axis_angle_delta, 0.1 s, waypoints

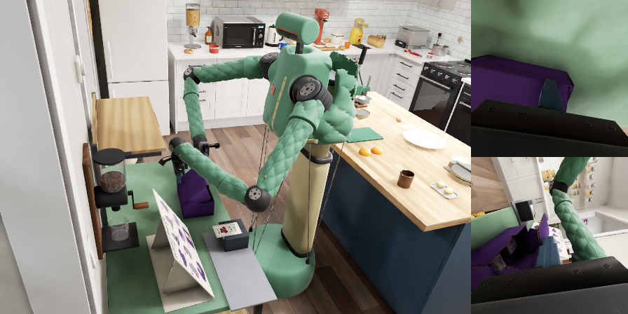R 528 54 190, 4 100 0, -4 1 100, 0. L 684 74 107, 0 0 -100, -5 -100 0, 0. Base. Camera 970 1633 1194, -30 -81 -51, -95 31 6

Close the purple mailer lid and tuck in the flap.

right position: 0.0 -0.1 -1.6; rotation: -0.05 -1.00 -0.01 17.9
left position: -0.1 0.1 -0.3; rotation: 0.92 -0.37 -0.13 0.4
base: 0.0 0.0 0.0
